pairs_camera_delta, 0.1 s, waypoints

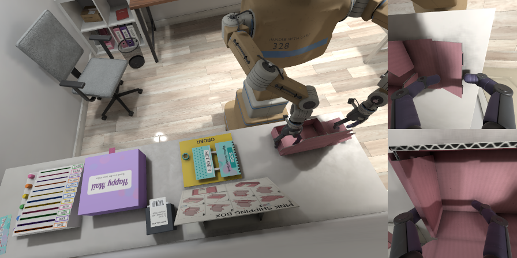R 465 82 958, 8 68 73, 99 -12 1, 76, tips 0 -45 146, 0 47 147. L 749 -3 954, -1 54 84, 99 -13 9, 42, tips 0 29 130, 0 -30 131. Base. Camera 1767, -12 -44 -89

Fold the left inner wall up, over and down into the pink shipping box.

R: position x=+1 y=+1 z=+5 rotation rx=+0.0 ry=-0.4 rz=-0.5 grip=+10 thumb thumb_x=+0 thumb_y=-1 thumb_z=+0 index index_x=+0 index_y=+11 index_z=-1 | L: position x=-13 y=+13 z=+21 rotation rx=+0.5 ry=+0.5 rz=+0.8 grip=+1 thumb thumb_x=+0 thumb_y=+2 thumb_z=+0 index index_x=+0 index_y=+0 index_z=+0 | base forward=+0 left=+1 turn_left=+0.0
